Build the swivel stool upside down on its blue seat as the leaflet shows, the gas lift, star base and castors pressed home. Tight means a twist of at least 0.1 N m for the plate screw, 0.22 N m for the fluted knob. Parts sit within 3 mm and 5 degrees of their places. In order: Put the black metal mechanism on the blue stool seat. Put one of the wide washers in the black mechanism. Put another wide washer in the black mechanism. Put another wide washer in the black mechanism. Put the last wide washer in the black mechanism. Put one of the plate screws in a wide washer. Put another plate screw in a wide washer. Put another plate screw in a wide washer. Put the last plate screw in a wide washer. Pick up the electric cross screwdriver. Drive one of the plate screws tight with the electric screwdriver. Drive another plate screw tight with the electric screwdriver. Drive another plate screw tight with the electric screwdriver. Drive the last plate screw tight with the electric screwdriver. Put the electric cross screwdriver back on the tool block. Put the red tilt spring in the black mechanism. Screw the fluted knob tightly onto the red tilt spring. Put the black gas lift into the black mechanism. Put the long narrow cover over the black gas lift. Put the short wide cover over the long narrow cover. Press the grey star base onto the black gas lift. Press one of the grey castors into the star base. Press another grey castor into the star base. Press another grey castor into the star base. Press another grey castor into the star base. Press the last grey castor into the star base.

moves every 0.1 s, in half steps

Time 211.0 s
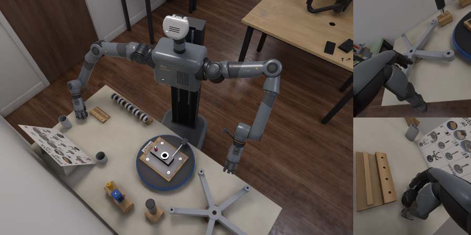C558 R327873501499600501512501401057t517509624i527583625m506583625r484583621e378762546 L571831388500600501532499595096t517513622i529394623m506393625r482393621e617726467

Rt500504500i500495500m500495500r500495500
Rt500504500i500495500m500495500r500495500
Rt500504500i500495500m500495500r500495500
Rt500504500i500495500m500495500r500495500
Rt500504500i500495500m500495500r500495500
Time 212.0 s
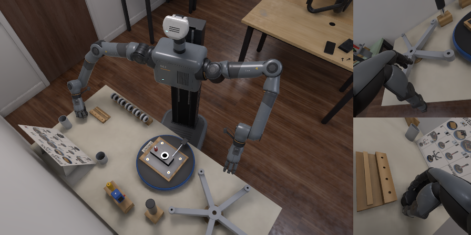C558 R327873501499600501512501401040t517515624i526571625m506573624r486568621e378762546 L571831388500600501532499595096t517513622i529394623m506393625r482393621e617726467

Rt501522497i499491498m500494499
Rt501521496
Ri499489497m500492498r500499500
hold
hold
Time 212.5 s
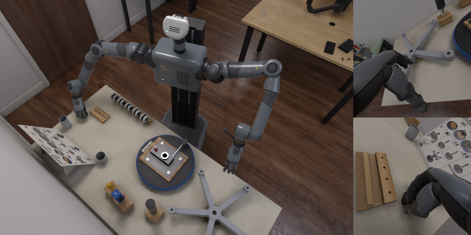C558 R327873501499600501512501401037t516519623i526571625m506573625r486565621e378762546 L571831388500600501532499595096t517513622i529394623m506393625r482393621e617726467

R502484499
R503468493500498500500
R516454473500494500500
R530444451500492500500
R541438435500492500500
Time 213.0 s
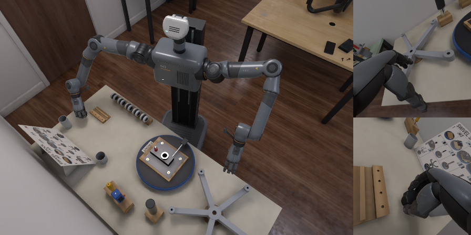C558 R332862493499600501516501401037t516519623i526571625m506573625r486565621e378752546 L571831388500600501532499595096t517513622i529394623m506393625r482393621e617726467

R547436430502490499500
R556440432502490499500t503521495i499488497m500491497
R561446433500490500500t503523495i499487497
R568454436499490498500
R572456435499490498500
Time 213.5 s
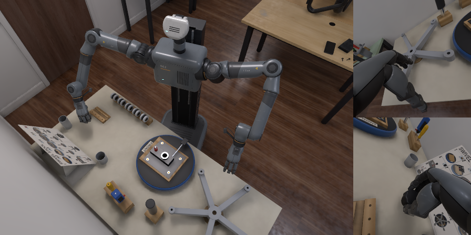C558 R348847474499600502526502403036t516519623i526571625m506573625r486565621e378738543 L571831388500600501532499595096t517513622i529394623m506393625r482393621e617726467

R576460437500490500500
R578464441500490500500
R581468444499488498500
R585470444499488498500t504524494i499486496m500490497
R585474444500490500500
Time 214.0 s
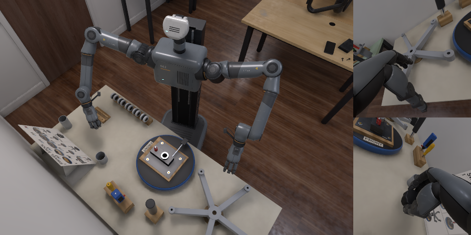C558 R370838457499600501535502406036t517519623i526571625m506573625r486565621e379733541 L571831388500600501532499595096t517513622i529394623m506393625r482393621e617726467

R586476445500490500500
R587478447499490498500t502522495i499487497m500491497
R589480446499490498500t502524494i499486496m500490497
R590484447500490500500t502522495i499487497m500491497
R590486447502490499500t502524494i499486496m500490497
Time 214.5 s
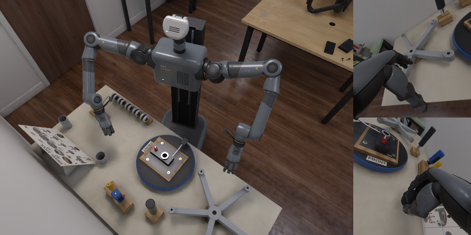C558 R395833442499600501544501410036t517519623i526571625m506573625r486565621e376740538 L571831388500600501532499595096t517513622i529394623m506393625r482393621e617726467

R590486447502490499500t503526493i499485496
R590488447500490500500
R592490451500492500500
R594490454500492500500e493530435
R596492460500492500500e497528435
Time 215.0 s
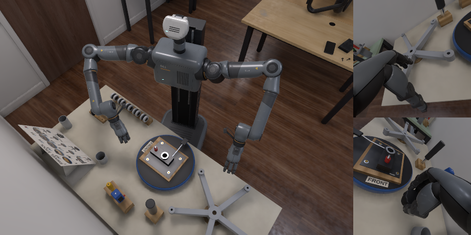C558 R420830427499600501552502415036t517519623i526571625m506573625r486565621e373751523 L571831388500600501532499595096t517513622i529394623m506393625r482393621e617726467

R598494464499490498500
R601496471499490498500
R600498477500490500500e512542435
R585500484500492500500e521586460
R567500489500494500500e532622486
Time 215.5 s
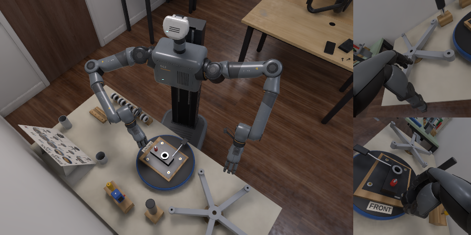C558 R446830420499600501559502420036t517519623i526571625m506573625r486565621e376766506 L571831388499600501532499595096t517513622i529394623m506393625r482393621e617726467

R555502492500496500500t502519496i499488497m500491497e541618492
R563502490497494499500t502518497i499489498m500492498e548602482
R578502487497492499500e559594470
R570508490500494500500e560580475
R538518496t502520495i499488497e543556493
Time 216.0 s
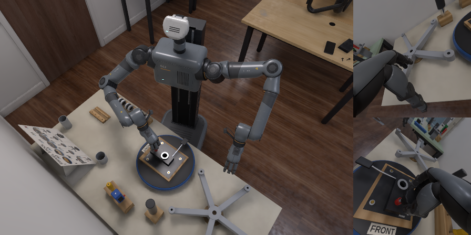C558 R463832417500600501564501423037t517518624i526571625m506573625r486565621e390793501 L571831388499600501532499595096t517513622i529394623m506393625r482393621e617726467

R512518499m500491497e523532506
R501510502t502520496e511514505
Rt502519496i499489497
hold
hold
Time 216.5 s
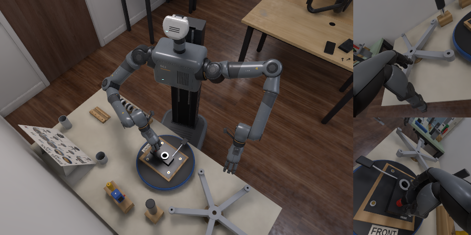C558 R464834417499600501564501423036t517518623i526571625m506572624r486565621e393798502 L571831388500600501532499595096t517513622i529394623m506393625r482393621e617726467

hold
hold
hold
R501498502
hold
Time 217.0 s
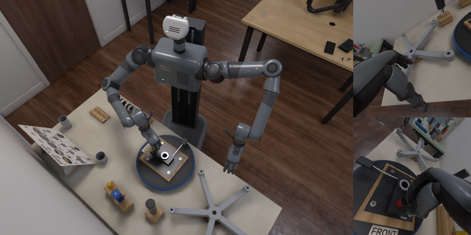C558 R464834418500600501564501423036t517518623i526571625m506572624r486565621e393798502 L571831388500600501532499595096t517513622i529394623m506393625r482393621e617726467

hold
hold
R502508499e507508503
R503514498502500499500e513518506
R502514499e516520509
R499514498e514518510
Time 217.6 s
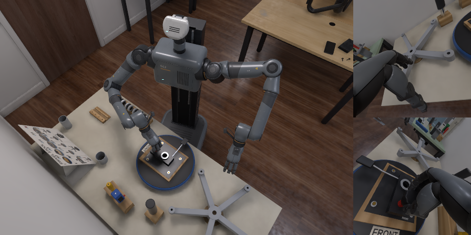C558 R465836417500600502564501423036t517518623i526571625m506572624r486565621e396801503 L571831388499600501532499595096t517513622i529394623m506393625r482393621e617726467

R499514498501500497500
R500512500t502520496
R500506500
R498504501t502523495i499487497
Rt502526494i499486496m500490497
Rt502527493i499485496
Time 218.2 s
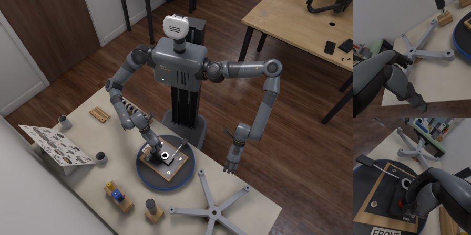C558 R465838417501600502564500423037t517518623i526571625m506572624r486565621e397802504 L571831388499600501532499595096t517513622i529394623m506393625r482393621e617726467

Rt501520496i499489498m500492498
R498502501t501507499i500496499m500497499
R497500499t500499500i500501500m500501500r500501500
Rt500498500i500501500m500501500r500502500
R501500497t500498500i500501500m500502500r500503500
R507498486t500498500i500502500m500502500r500503500
R517494475t500495500i501507500m500505500r499507500
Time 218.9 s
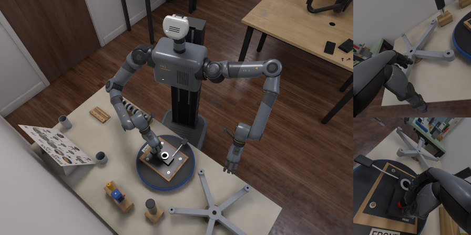C558 R465838416501600502564501423044t518513624i526573625m506575624r486568621e397802502 L571831388500600501532499595096t517513622i529394623m506393625r482393621e617726467

R525494483t499493500i501511500m500509500r499514500e524514482
R531496496r499514500e533528495
R534496501t499504500r499510500e538532499
R534496497t500508500e540528495 L503500501
R529498486t500511500e533516488
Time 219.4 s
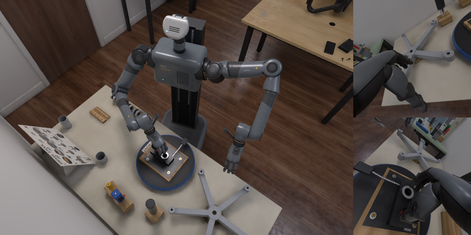C558 R473837415501600502564501423066t518501623i527584625m506584624r484584621e406809500 L571830388500600501532499595096t517513622i529394623m506393625r482393621e617726467

R521498477t499512500
R511498469t497513500
R500498467t495511500
R485500467t493507499 L497500499
R477500469t491502499
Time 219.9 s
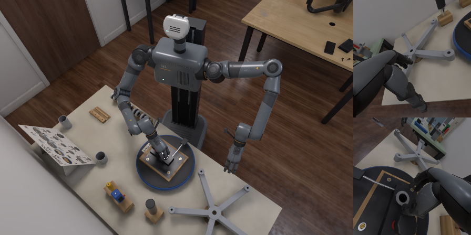C558 R475837407502600502563501423048t520519623i527584625m506584624r484584621e410809494 L572831388499600501532499595096t517513622i529394623m506393625r482393621e617726467

R470500477t492496500
R467502486t493492500
R466502496t495489501
R469502504t498487501
R473502513t500487501
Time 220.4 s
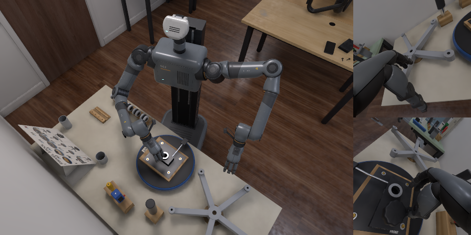C558 R467837405501600502564501423055t511512623i527584625m506584624r484584621e407807495 L571831388499600501532499595096t517513622i529394623m506393625r482393621e617726467

R480502520t502489500
R489500527t504492500
R498500530t505495500
R512498528t505498500
R518500527t504501500 L503500501
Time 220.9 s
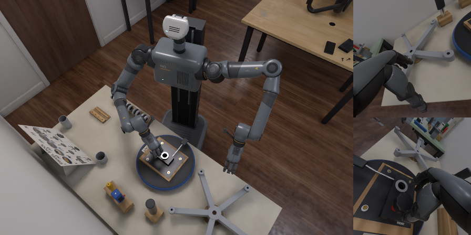C558 R465837411501600502564500423066t514502623i527584625m506584624r484584621e405808501 L571831388500600501532499595096t517513622i529394623m506393625r482393621e617726467

R524500522t504504500
R529500514t504507501
R534498504t504508501
R533500495t503510500
R528500484t502511500
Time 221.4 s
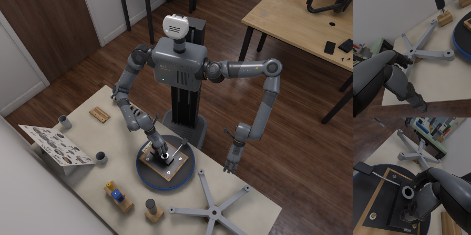C558 R473838414501600502564501423064t520504623i527584625m506584624r484584621e407809501 L571831388500600501532499595096t517513622i529394623m506393625r482393621e617726467

R519500478t500511500
R509498470t497510500 L499500498
R500498467t496508500 L497500499
R488500467t494505500 L496500498
R479502468t492500500
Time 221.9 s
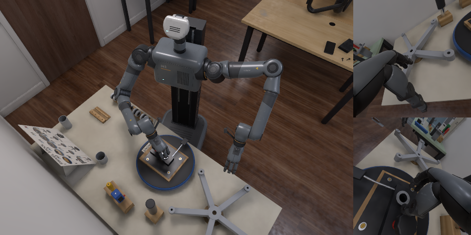C558 R475837407502600502564501423049t522518623i527584625m506584624r484584621e410809495 L571831388499600501532499595096t517513622i529394623m506393625r482393621e617726467

R471502474t492496500
R465502483t492492500
R462502494t494489500
R466504503t496487500
R473504513t499486500
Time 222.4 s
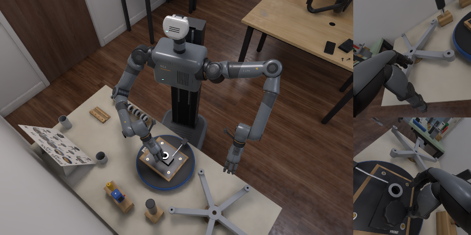C558 R467838405501600502564501423054t512513623i527584625m506584624r484584621e408807495 L571831388499600501532499595096t517513622i529394623m506393625r482393621e617726467

R480502520t501487500
R489500527t503491500
R498500530t504495500 L501500502
R509500528t505498500
R518498524t504501501 L501500502
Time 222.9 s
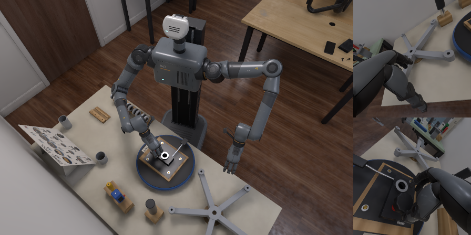C558 R465838412501600502564500423066t514502623i527584625m506584624r484584621e405808501 L571831388500600501532499595096t517513622i529394623m506393625r482393621e617726467

R525500519t504503501 L503500501
R529500514t505506501
R532498505t504509501
R531500496t504510501
R526500485t502512501
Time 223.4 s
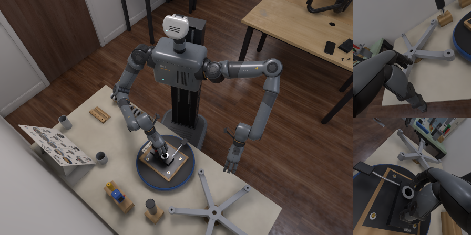C558 R473838415501600502564501423064t520503624i527584625m506584624r484584621e407810501 L571831388500600501532499595096t517513622i529394623m506393625r482393621e617726467

R521500477t500512500
R510500472t498511500
R501500468t496509499 L497500499
R494500477t494505499 L496500498
Rt493501500
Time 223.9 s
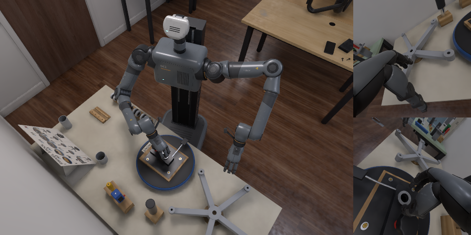C558 R476838409501600502564501423050t521517623i527584625m506584624r484584621e410809495 L571831388499600501532499595096t517513622i529394623m506393625r482393621e617726467

Rt493497500
Rt493494500
Rt493492500
Rt493490500
Rt493489500
Rt493487499
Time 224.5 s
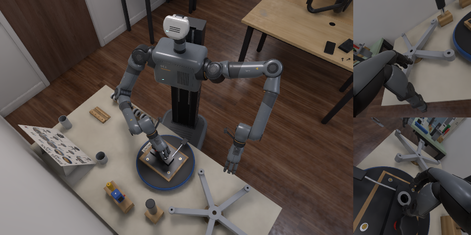C558 R476838409502600502564500423050t518517624i527584625m506584624r484584621e410809495 L571831388499600501532499595096t517513622i529394623m506393625r482393621e617726467

Rt493486499
R486502490t493485499
R477502479t492484499
R467502476t492483498
R461502481t491481498
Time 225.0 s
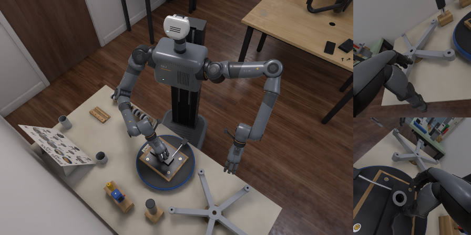C558 R473837405502600501563500423050t515517623i527584625m506584624r484584621e410809494 L572831388499600501532499595096t517513622i529394623m506393625r482393621e617726467

R456504491t492478498
R460506505t497478498
R469504515t502482499
R479498519t505492500
R490500521t506507502 L504500502
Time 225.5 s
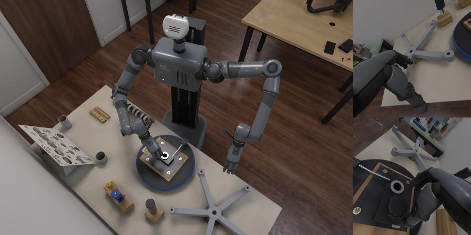C558 R465838407501600502564500423073t512494622i527584625m506584624r484584621e407808498 L571831388499600501533499595096t517513622i529394623m506393625r482393621e617726466

R497502524t505514502
R503500527t504514501
R513500527t503510500
R525500524t504508500
R533498517t505510501
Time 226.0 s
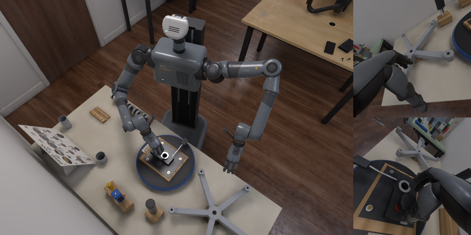C558 R467838414501600502564501423064t514503623i527584625m506584624r484584621e406809503 L571831388500600501532499595096t517513622i529394623m506393625r482393621e617726467

R536498507t506511501
R536498496t505513501
R529498486t502515500
R522500478t499514500
R513500472t497511499 L499500498
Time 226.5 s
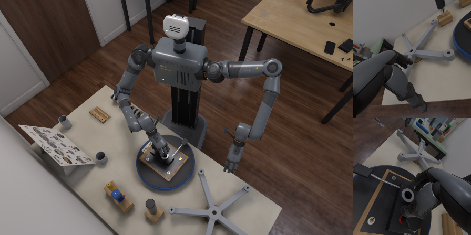C558 R475838413501600502564501423053t522515624i527584625m506584624r484584621e409810499 L572831388499600501532499595096t517513622i529394623m506393625r482393621e617726467

R502500467t496506499 L496500498
R491500468t495502499
R483500471t494498500
R475500473t494494501
R470502479t494491501
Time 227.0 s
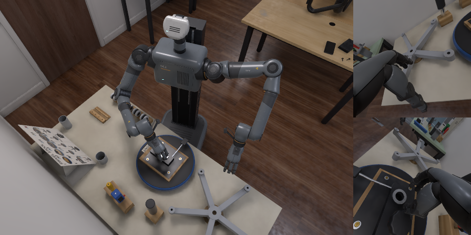C558 R472838405501600502564501423046t518521623i527584625m506584624r484584621e410809494 L571831388499600501532499595096t517513622i529394623m506393625r482393621e617726467

R465504490t495488501
R465504502t496486500
R471504510t498485500
R479502519t501486500
R486500526t503489500
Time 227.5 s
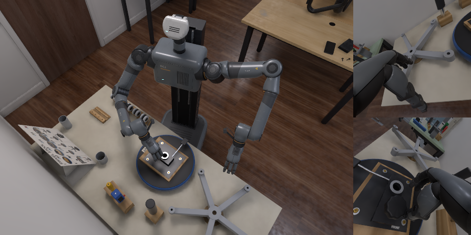C558 R465838407501600502564501423060t512507623i527584625m506584624r484584621e407808497 L571831388500600501532499595096t517513622i529394623m506393625r482393621e617726467

R496500529t504493500
R507500529t505497500 L503500501
R515500526t505501500
R522500522t504503500 L503500501
R528500517t504506500
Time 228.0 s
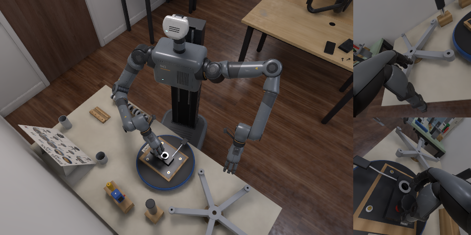C558 R468838414501600502564501423066t516501623i527584625m506584624r484584621e406809503 L571831388500600501532499595096t517513622i529394623m506393625r482393621e617726467

R532500508t503507500
R532500498t503509500
R530498487t501510500
R523500477t499510500
R513500472t498510500
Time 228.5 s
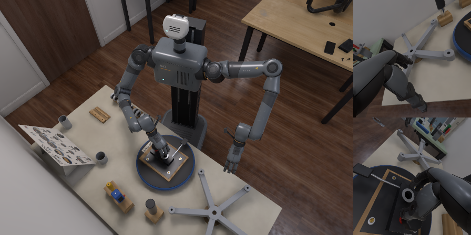C558 R475838413501600502564501423059t521508623i527584625m506584624r484584621e409810499 L572831388499600501532499595096t517513622i529394623m506393625r482393621e617726467

R501498468t496508500e503492472
R490500466t494505500 L496500498
R481500467t493501500
R472500473t492497500 L497500499
R465502480t492493501
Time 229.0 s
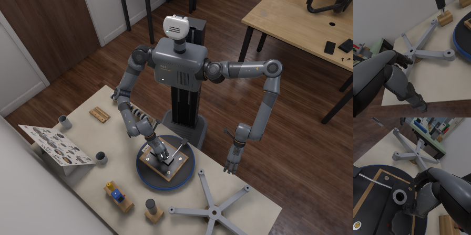C558 R473838405502600502564501423047t518520623i527584625m506584624r484584621e410809494 L571831388499600501532499595096t517513622i529394623m506393625r482393621e617726467

R463504491t493490501
R464504500t495487501
R469504511t498485500
R476502518t501486499
R485500524t503489499
